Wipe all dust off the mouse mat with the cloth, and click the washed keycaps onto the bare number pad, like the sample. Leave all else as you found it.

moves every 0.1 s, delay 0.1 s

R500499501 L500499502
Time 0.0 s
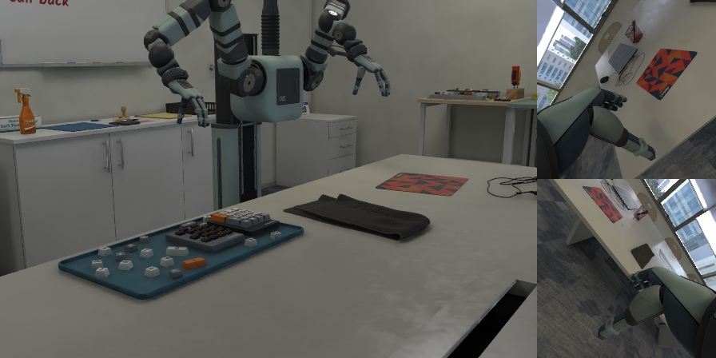C512 R449541637499600500580500440080t513490603i518589604m503590605r489590602e465455680 L580526689500600501419499559081t513510603i518411604m503411605r489410602e563457768

B500498500
B502494500
B504488500
L499500499 B505482499
B506475499
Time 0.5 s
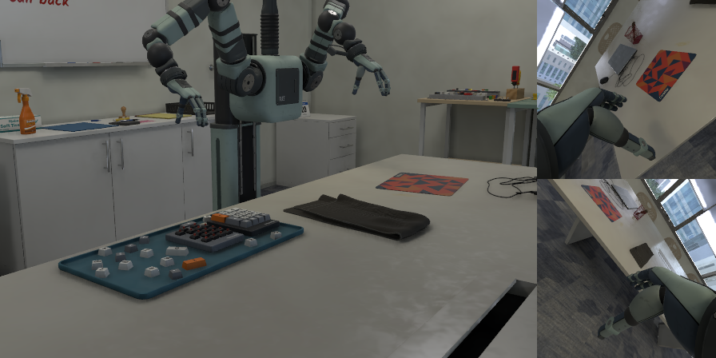C512 R448541634499600500580501440080t513490603i518589604m503590605r489590602e464455678 L579526686500600501419499559081t513510603i518411604m503411605r489410602e562457765

B508470499
B510464499
B512459498
B513455498
B514451498
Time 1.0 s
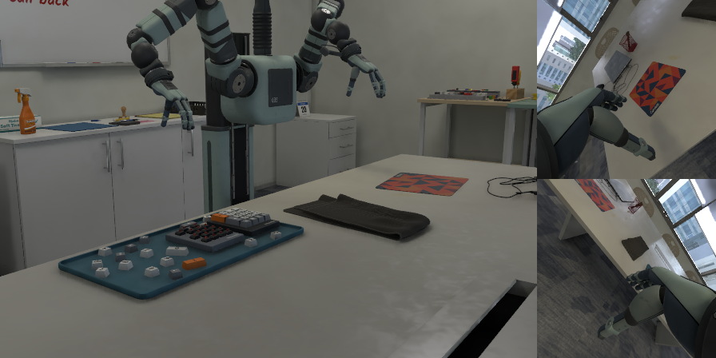C512 R440541616499600500580500440080t513490603i518589604m503590605r489590602e457455662 L571526667500600501420499560081t513510603i518411604m503411605r489410602e555457749

B514447498
B515444498
B516441498
B517439498
B517437497
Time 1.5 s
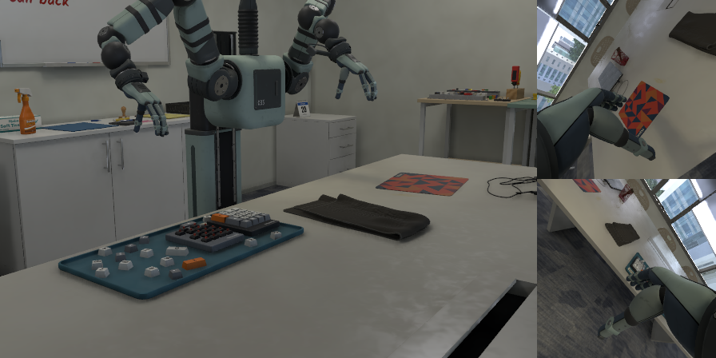C512 R428541588499600500579500439080t513490603i518589604m503590605r489590602e445455634 L559526638500600501420499560081t513510603i518411604m503411605r489410602e545457720

B517437497
B518435497
B518436498
R500499502 B518436498
B517438498
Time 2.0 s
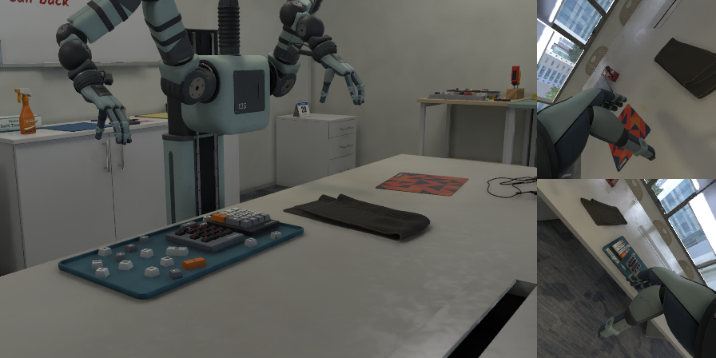C512 R413541555499600500579501439080t513490603i518589604m503590605r489590602e431455602 L545526604500600501421499561081t513510603i518411604m503411605r489410602e531457687

B517439498
B516441498
B515444498
B514449498
B513453498
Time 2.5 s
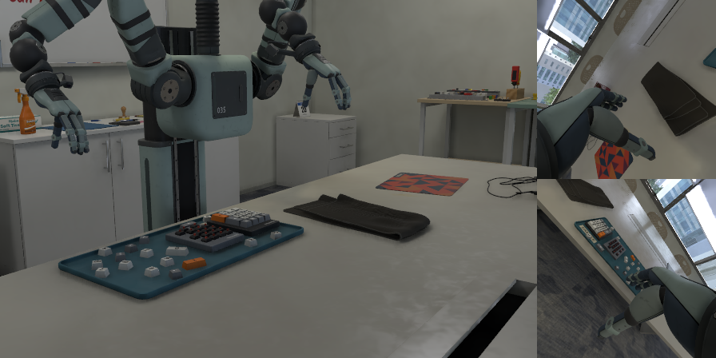C512 R400541526499600500578501438080t513490603i518589604m503590605r489590602e418455571 L532526573500600501421499562081t513510603i518411604m503411605r489410602e519457656

B512458498
B510462498
B509467499
B508472499
B506479499
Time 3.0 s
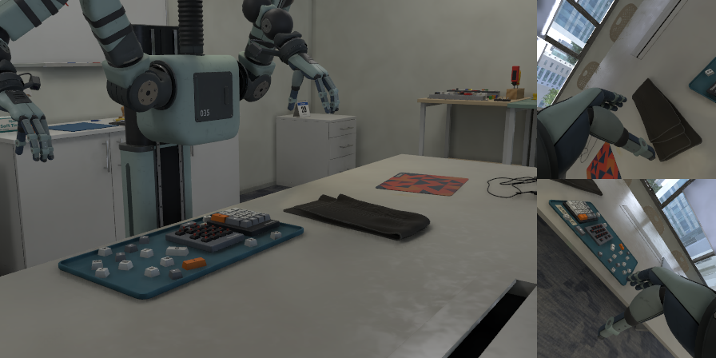C512 R390541506499600500578501437080t513490603i518589604m503590605r489590602e408455551 L523526553500600501422499562081t513510603i518411604m503411605r489410602e510457635

B504485499
B502491500
L500499503
hold
hold
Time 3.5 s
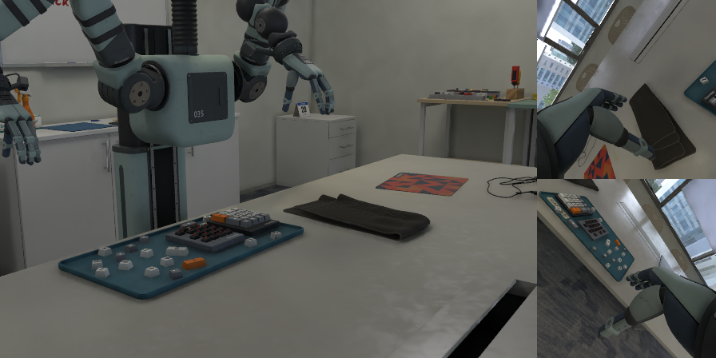C512 R388541501499600500578501437080t513490603i518589604m503590605r489590602e405455544 L520526548500600501422499562081t513510603i518411604m503411605r489410602e507456628

hold
hold
L510507497500502500500t500498501i500502501m500502500r500502500
L523516495500504500500t500495501i500505501m500506500r500506500
L535527492499506500500t500492501i500508501m500509500r500509500
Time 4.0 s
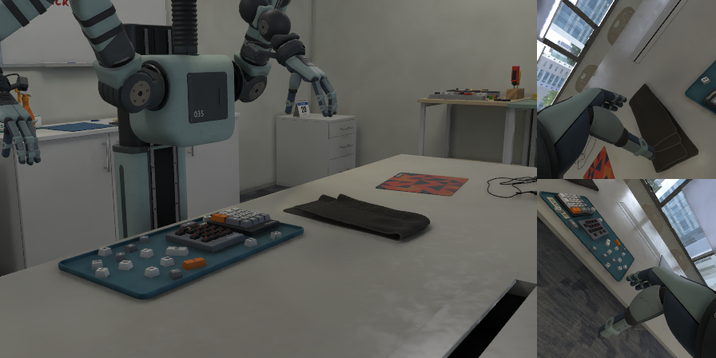C512 R388541501499600500578500437080t513490603i518589604m503590605r489590602e405455544 L523528547500600501423499564081t513509604i518412605m503411605r489411602e508457627

L541536490499507500500m500510500r500510500
L540544490499507500500t500495500i500505500m500505500r500505500
L535549491499506500500t500495500i500504500m500504500r500504500
L527553493499504499500t500494501
L521553495499503499500t501477500i500512501m500507500
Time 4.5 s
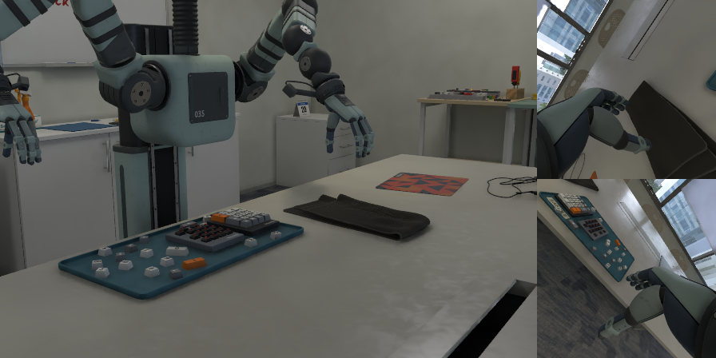C512 R388541501499600500578501437080t513490603i518589604m503590605r489590602e405455544 L543550541500600501431499572065t513500605i518422605m503422605r490422602e522469622

L513544497t500499500i500501500m500501500
L507532499t500486499i500508500m500505500
L503517501t499510499i500495499m500498500
Lm500498500
L500499502
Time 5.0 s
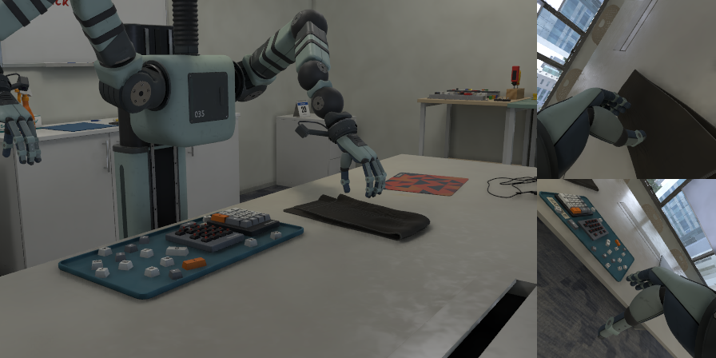C512 R388541501499600500578501437080t513490603i518589604m503590605r489590602e405455544 L548568539500600500432500574051t513490605i518427606m503426605r490423602e527481616

Li500498500
L500499501
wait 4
L500499502
hold
L500499502
hold
hold
L500506502
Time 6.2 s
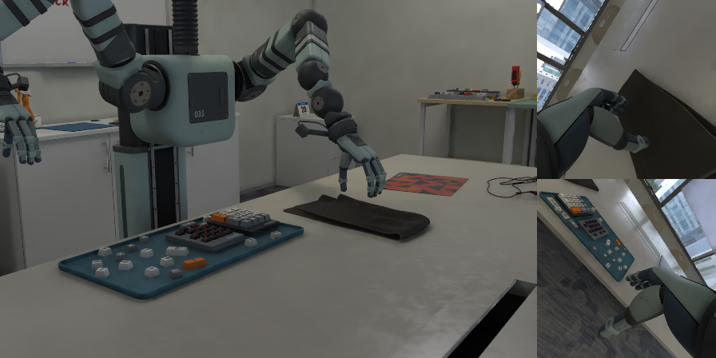C512 R388541501499600500578501437080t513490603i518589604m503590605r489590602e405455544 L548568540500600500432500574061t512497604i518423605m503424605r490423602e527481617

L500514502
L499519501
L499519501
L499515501
L500510501
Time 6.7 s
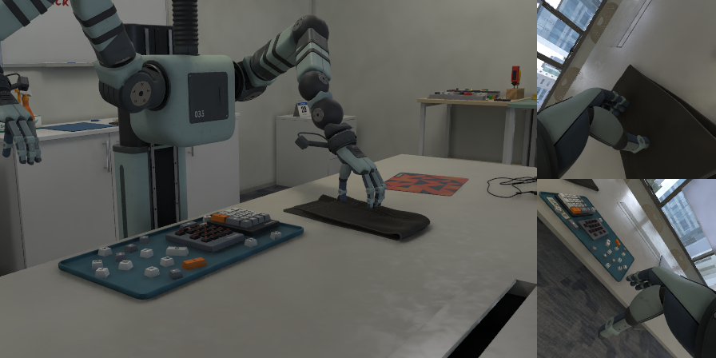C512 R388541501499600500578501437080t513490603i518589604m503590605r489590602e405455544 L548575540500600500432500574061t512497604i518423605m503424605r490423602e528485615

L500505501
hold
hold
hold
L500501502
L500503502
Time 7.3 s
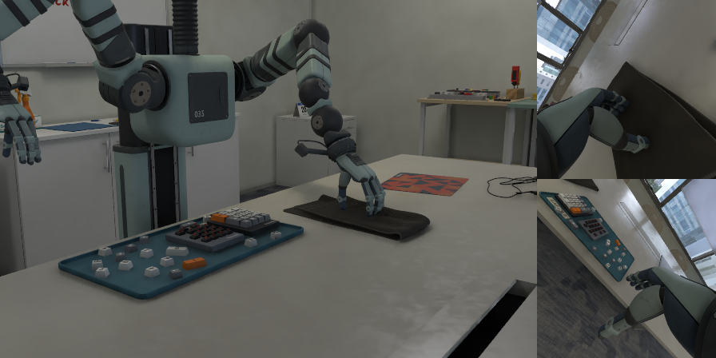C512 R388541501499600500578501437080t513490603i518589604m503590605r489590602e405455544 L548578540500600500432500574061t512497604i518423605m503424605r490423602e529487614

hold
L500501501
Lt501501500
hold
Lt501498500i500501500m500502500r500502500
Lt500495500i500504500m500505500r500505500
Li500505500
Lt500495500m500505500r500505500
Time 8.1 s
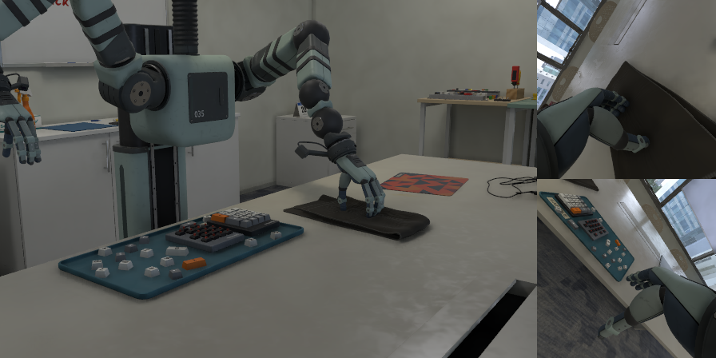C512 R388541501499600500578501437080t513490603i518589604m503590605r489590602e405455544 L548579540501600500432500574058t513496604i518425605m504426605r490425602e529488614

Lt500495500i500505500m500505500r500505500
Lt500495500i500505500m500505500r500505500
Lt500495500i500505500m500505500r500505500
Lt500495500i500505500m500505500r500505500
Lt500495500i500505500m500505500r500505500
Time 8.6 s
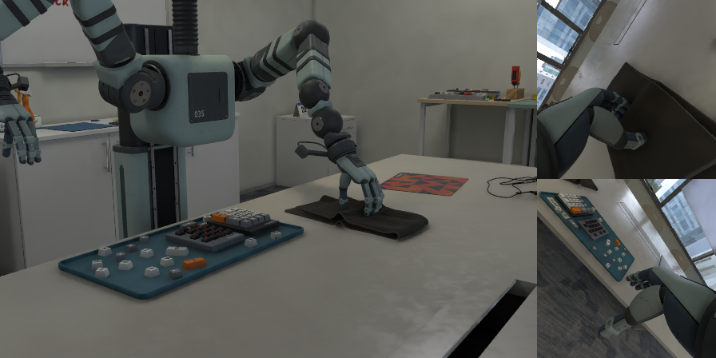C512 R388541501499600500578501437080t513490603i518589604m503590605r489590602e405455544 L548579540501600500432500574046t512491604i518432605m504433605r490433602e529488614

Li500505500m500505500r500505500
Lt500496500i500505500m500505500r500505500
Lt500496500i500505500m500505500r500505500
Lt500495500i500505500m500505500r500505500
Li500505500m500505500r500505500
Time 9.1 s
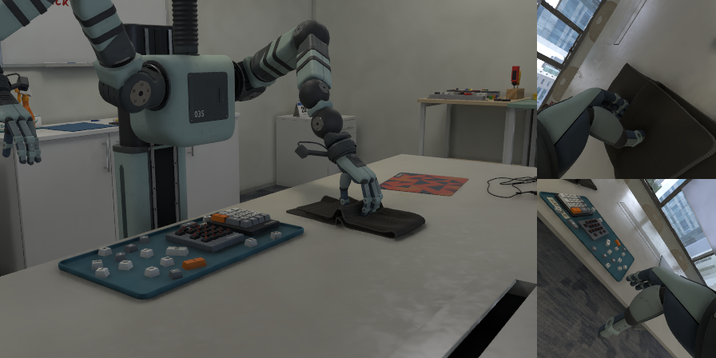C512 R388541501499600500578501437080t513490603i518589604m503590605r489590602e405455544 L548579540501600500432500574035t512486604i518438605m504440605r490440602e529488614

Lt500495500i500505500m500505500r500505500
Lt500495500i500506500m500505500r500505500
Lt500495500i500506500m500505500r500505500
Lt500494500i500506500m500505500r500505500
Lt500494500i500506500m500505500r500505500
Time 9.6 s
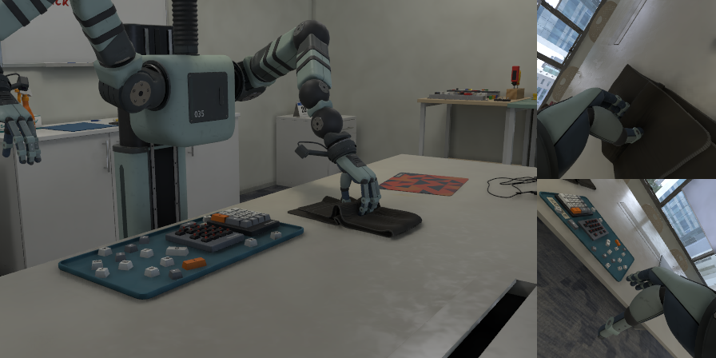C512 R388541501499600500578501437080t513490603i518589604m503590605r489590602e405455544 L548579540501600500432500574023t512482605i518446606m504447605r490447602e529488614

Lt500494500i500506500m500505500r500505500
Lt500493500i500507500m500505500r500506500
Lt500491499i500508499m500506499r500506500
Lt500496499i500509499m500506500r500506499
Li500509498m500506499r500507499
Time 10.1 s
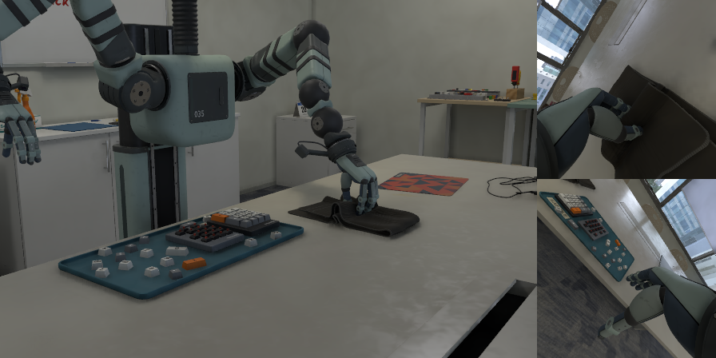C512 R388541501499600500578501437080t513490603i518589604m503590605r489590602e405455544 L548579540501600500432501574015t512480606i518452607m504452606r489454603e529488614

Li500503499m500506499r500506499
Lm500507499r500505500
hold
Lt501493499i499503499
Lt502474493i498513495m501506496
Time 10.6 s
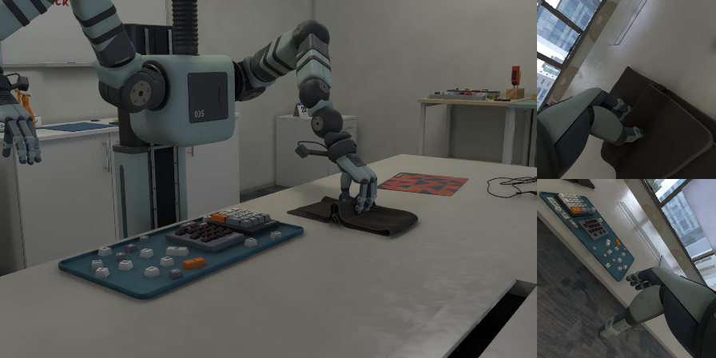C512 R388541501499600500578501437080t513490603i518589604m503590605r489590602e405455544 L548578540501600500432501574014t512483605i518455606m503457607r489460603e529488614

Lt505457480i498523488m501512492
Lt508448468i498530482m501516489
Lm501516490
L499499502
L499492502t508451468i497530481m501517490
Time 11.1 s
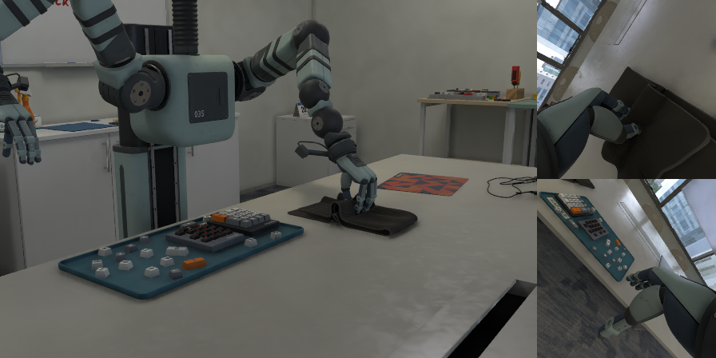C512 R388541501499600500578501437080t513490603i518589604m503590605r489590602e405455544 L548578540501600500432500574007t513477605i517457606m503457606r489460603e529488614

L500482503m502518490e502491507
L503470508t508451468
L506464517i496531480m502519489
L511472533t507450467
L515484546
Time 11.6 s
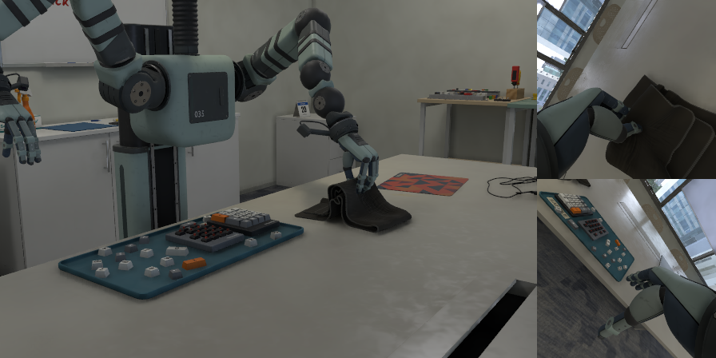C512 R388541501499600500578501437080t513490603i518589604m503590605r489590602e405455544 L549566545501600500432501574006t513476605i518457606m503458606r489460603e530480619

L518494552
L519498554
L518500554
L517500553
L518499554e515498549
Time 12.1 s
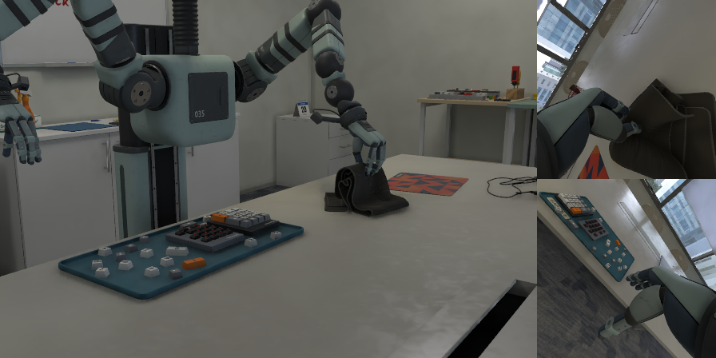C512 R388541501499600500578501437080t513490603i518589604m503590605r489590602e405455544 L559564572501600500432501574006t513476605i518457606m503458606r489460603e539471642

L519499554e513500552
L519499554e509502552
L518500553501499500500e506505553
L517504552
L516511549
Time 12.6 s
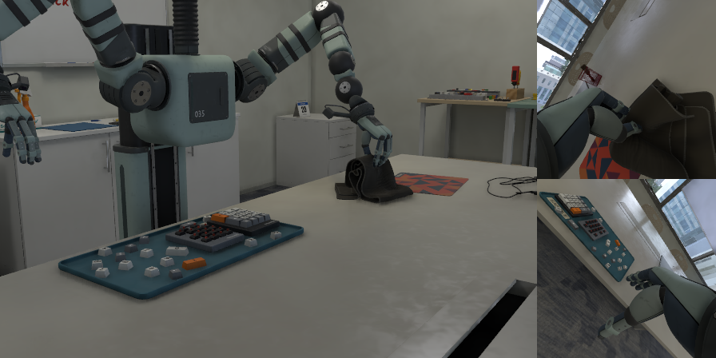C512 R388541501499600500578501437080t513490603i518589604m503590605r489590602e405455544 L568564600500600500432500573006t513476605i518457606m503458606r489460603e545471670

L512522535
L507531519
L503530508
L500522503
L499511501
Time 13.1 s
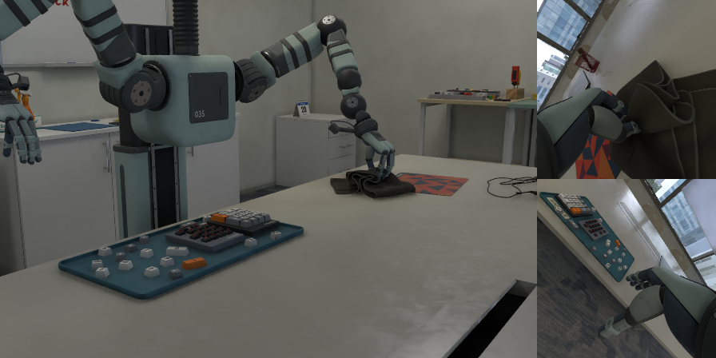C512 R388541501499600500578501437080t513490603i518589604m503590605r489590602e405455544 L573576612500600500432500574006t513476605i518458606m503459606r489460603e549480683

hold
hold
hold
Li495531480
hold
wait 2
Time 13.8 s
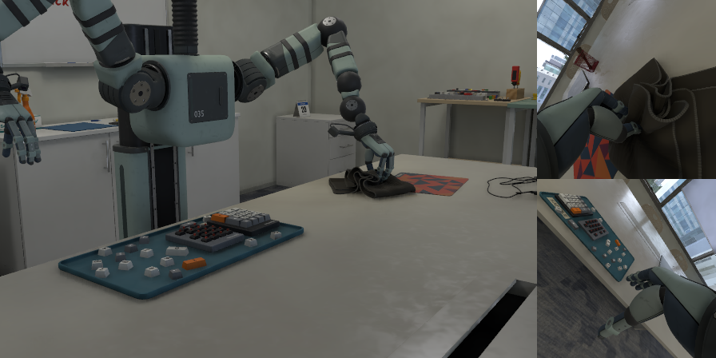C512 R388541501499600500578500437080t513490603i518589604m503590605r489590602e405455544 L573577613500600500432500574006t513477605i518458605m503459606r489461603e549481682

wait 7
L508504515
L516504529
L521503539
L524502545e489515544
L524502546e488517540
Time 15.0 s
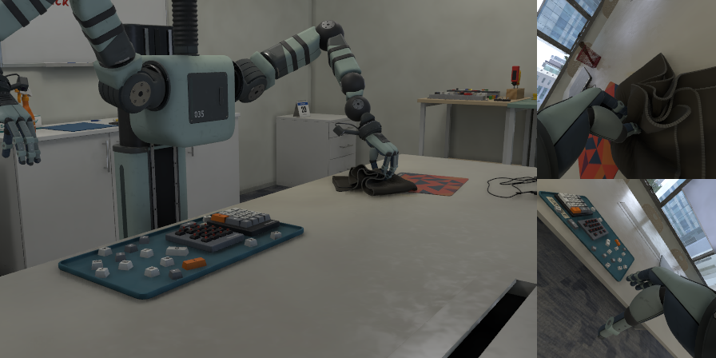C512 R388541501499600500578501437080t513490603i518589604m503590605r489590602e405455544 L578578621500600500432500574006t513477605i518458605m503459606r489461603e547484693

L524502545e486516536
L524502545e486514530
L524502545502500500500
L524502545e490496511
L524502543e494485499
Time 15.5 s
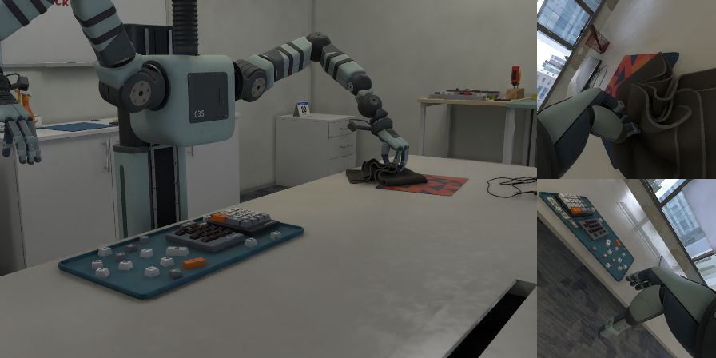C512 R388541501499600500578500437080t513490603i518589604m503590605r489590602e405455544 L590578643500600499433500574006t513477605i518458605m503459606r489461603e540491711

L529501535e502485488
L531501521e509495485
L521502496e512501484
L507501474e513500481
L492501461t508449466
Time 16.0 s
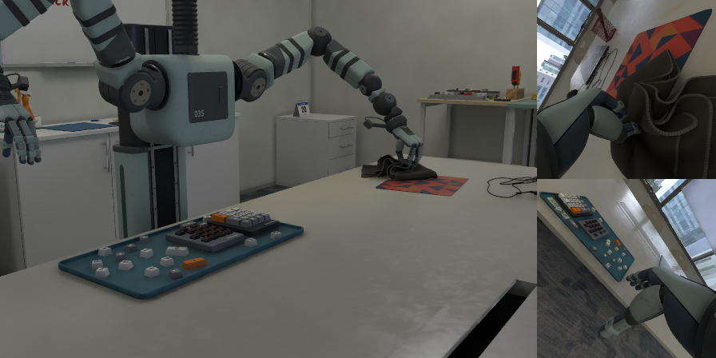C512 R388541501499600500578500437080t513490603i518589604m503590605r489590602e405455544 L603578656500600500432499574006t513477605i518459605m503459606r489461603e542487706

L481502456
L475501456499500500500
L473501456
L473502456
L474502456
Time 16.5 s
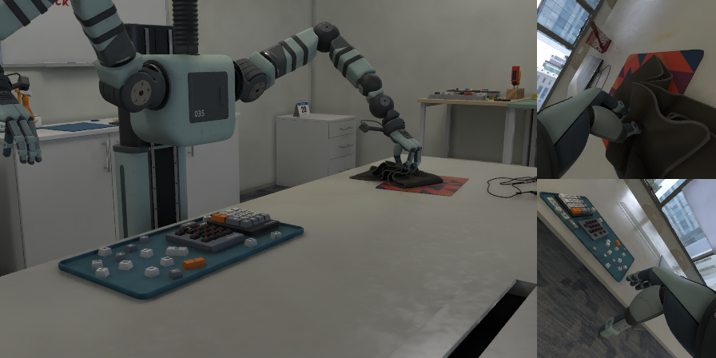C512 R388541501499600500578501437080t513490603i518589604m503590605r489590602e405455544 L596578635501600501432500574006t513477605i518458605m503459606r489461603e546484695

L473502456
L474502456
L482502457
L494502462
L511502481
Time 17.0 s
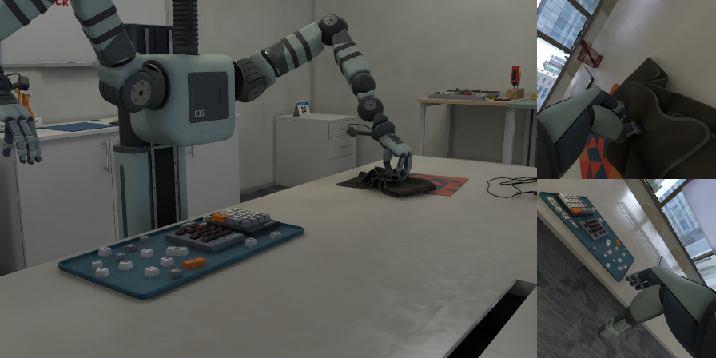C512 R388541501499600500578501437080t513490603i518589604m503590605r489590602e405455544 L585578613501600501432500574006t513477605i518458605m503459606r489461603e550480677

L525502503
L530502525e503511520
L528502539
L526502545
L525502546
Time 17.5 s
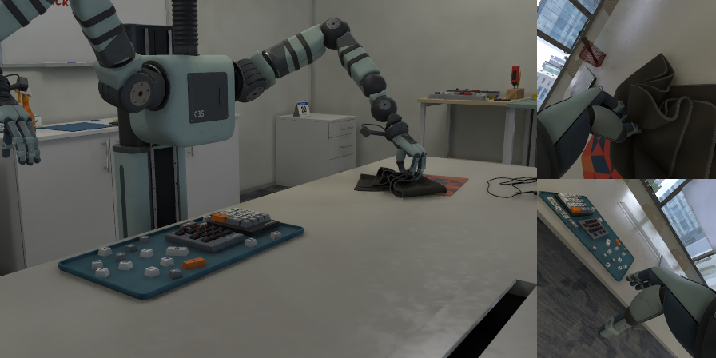C512 R388541501499600500578501437080t513490603i518589604m503590605r489590602e405455544 L595578615500600500433500574006t514477605i518458605m503459606r489461603e551483679

L524503546
L524503545
L524502545
L524503546
L522503543
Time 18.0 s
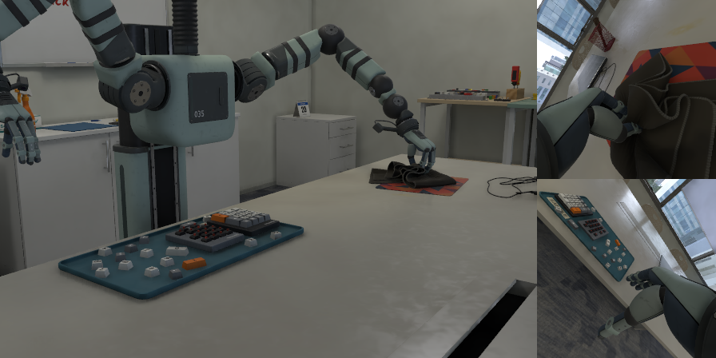C512 R388541501499600500578500437080t513490603i518589604m503590605r489590602e405455544 L607578637500600500433501574006t514477605i518458605m503459606r489461603e549487692

L519502537
L511502524
hold
L501502504
hold
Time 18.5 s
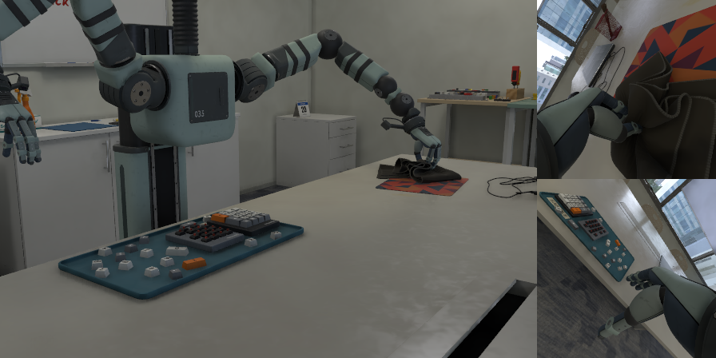C512 R388541501499600500578501437080t513490603i518589604m503590605r489590602e405455544 L615578651500600499433501574006t514477605i518458605m503459606r489461603e548490697

hold
L513502494
L522502484
L512502470
L493502460e506498481
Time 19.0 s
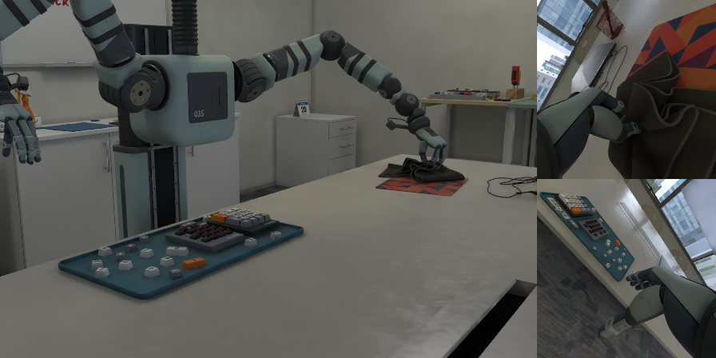C512 R388541501499600500578500437080t513490603i518589604m503590605r489590602e405455544 L620578649500600500432500574006t513477605i518458605m503459606r489461603e551491692

L480502455e503495484
L475502456
L473502456
L473503456
L474503457
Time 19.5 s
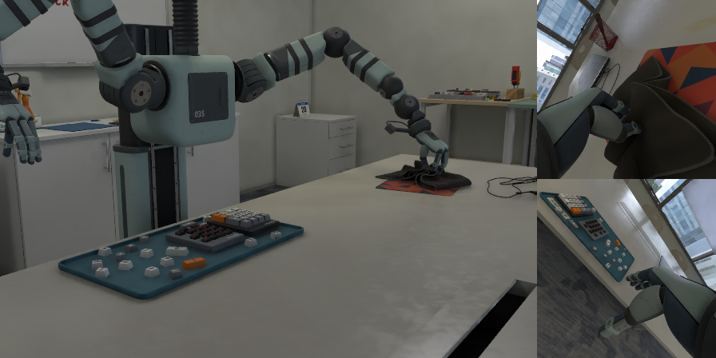C512 R388541501499600500578501437080t513490603i518589604m503590605r489590602e405455544 L612578628501600500432500573006t513477605i518458605m503459606r489461603e552488683

L473502456
L473503455
L476503456
L489503459
L504503466
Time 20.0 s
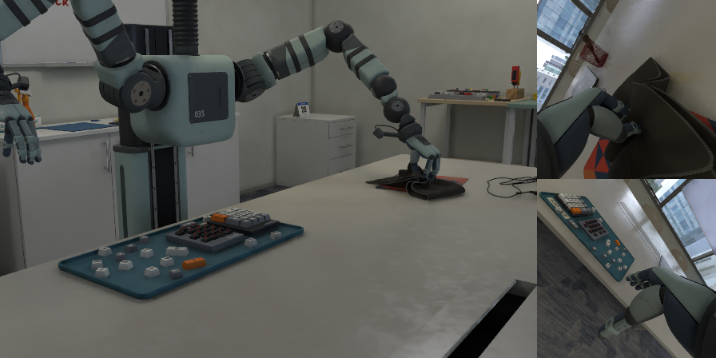C512 R388541501499600500578500437080t513490603i518589604m503590605r489590602e405455544 L601578606501600501432500573006t513477605i518458605m503459606r489461603e553485669

L518503489
L526503515
L529503534
L526503543e504509527
L525503547
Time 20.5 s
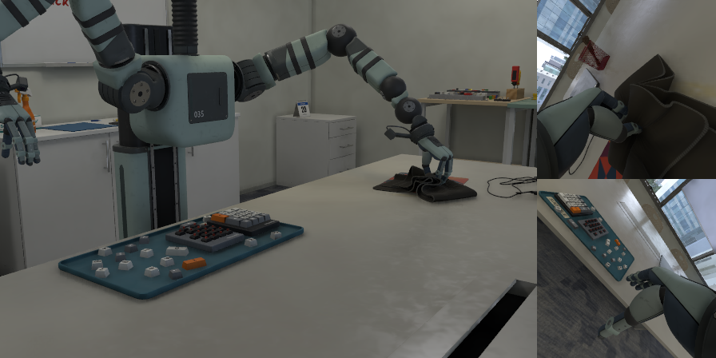C512 R388541501499600500578501437080t513490603i518589604m503590605r489590602e405455544 L609578604500600500433500574006t514477605i518458605m503459606r489461603e554488665

L524503546
L524503545
L524503545
L524503546
L524504544
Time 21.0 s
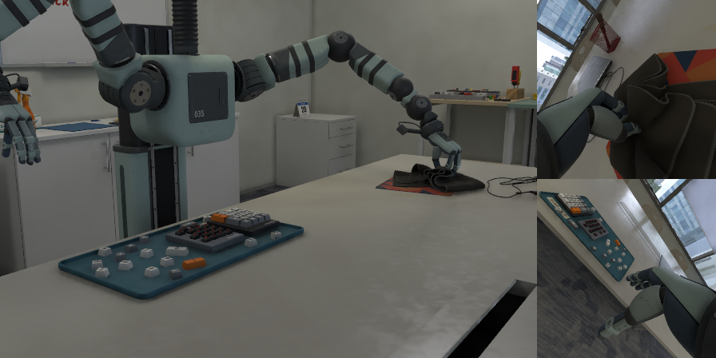C512 R388541501499600500578501437080t513490603i518589604m503590605r489590602e405455544 L621578626500600500432500574006t514477605i518458606m503459606r489461603e555492677

L527504534
L530503521
L521504497
L508504474
L492503460
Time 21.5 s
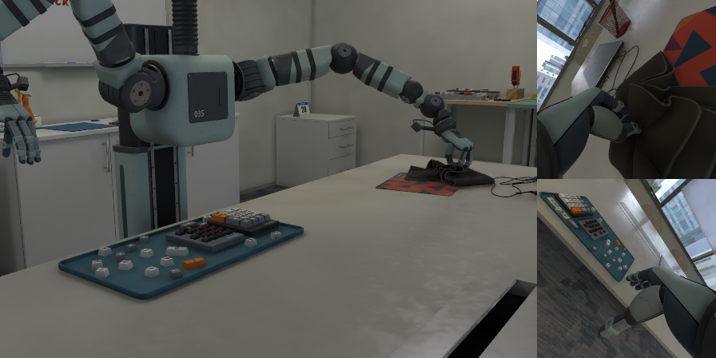C512 R388541501499600500578500437080t513490603i518589604m503590605r489590602e405455544 L635578638500600500432500573006t513477605i518458605m503459606r489461603e557501677

L481503456
L474503454
L473504455
L473504455
L472503455
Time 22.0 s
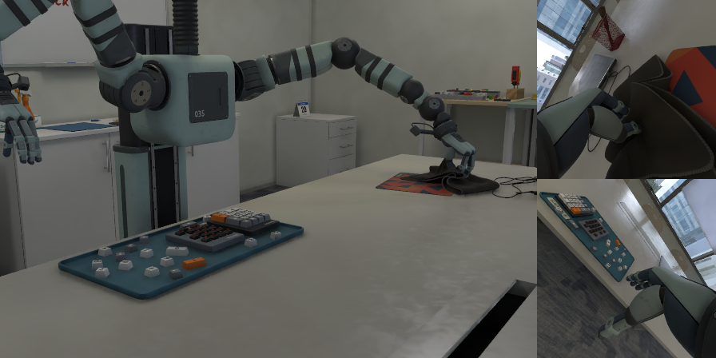C512 R388541501499600500578501437080t513490603i518589604m503590605r489590602e405455544 L627578618501600501432500573006t513477605i518458605m503459606r489461603e557496668

L472504455e498497480
L473504455
L475504459
L477504464
L484504477
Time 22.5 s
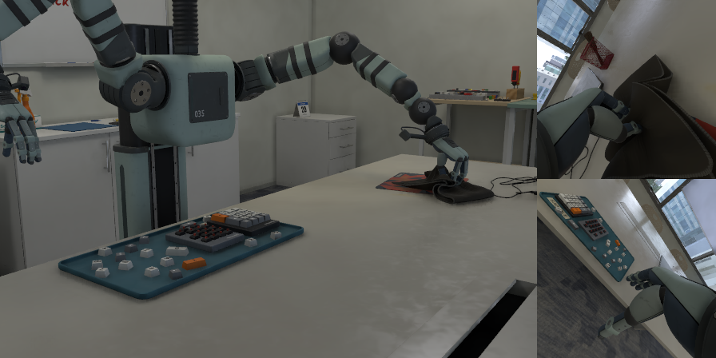C512 R388541501499600500578500437080t513490603i518589604m503590605r489590602e405455544 L615578597501600501432500573006t513477605i518458605m503459606r489461603e555493657

hold
hold
hold
hold
hold
